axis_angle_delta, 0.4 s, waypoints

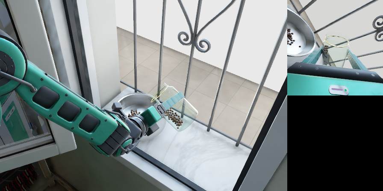R 988 -161 153, 97 -4 -22, 16 -54 83, 99. Camera 385 -485 840, 58 42 -69, 59 -80 1

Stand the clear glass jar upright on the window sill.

position: -0.4 -8.5 0.7; rotation: 0.83 -0.19 -0.53 28.2; gripper: 8.9
